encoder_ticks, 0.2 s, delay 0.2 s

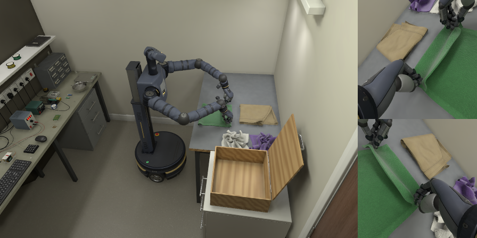R joints 81 31 -81 72 80 -68 19, 647 -134 48, -25 0 -97, 88 41 -23, 0, tips 16 49 120, 20 63 125, 4 59 124, -13 57 122, -27 60 110. L joints 86 27 -89 73 83 -65 25, 640 95 51, -25 0 -97, -89 40 23, 0, tips 13 -47 123, 22 -54 127, 3 -46 123, -13 -47 122, -27 -49 109. Torso joints 591. Base. Camera 672 -1756 1517, -18 72 -67, 98 19 -7
2974,2399,1129,2869,2955,1276,2261,0,16,49,120,20,63,125,4,59,124,-13,57,122,-27,60,110,3029,2360,1037,2879,2990,1313,2330,0,13,-47,123,22,-54,127,3,-46,123,-13,-47,122,-27,-49,109,591,0,0,2048

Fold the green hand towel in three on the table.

2954,2413,1128,2898,2974,1249,2277,0,19,72,106,20,43,117,5,52,121,-13,58,122,-28,60,110,3010,2375,1035,2916,3005,1290,2353,0,21,-80,103,18,-26,113,5,-39,119,-13,-48,122,-28,-48,109,591,0,0,2048
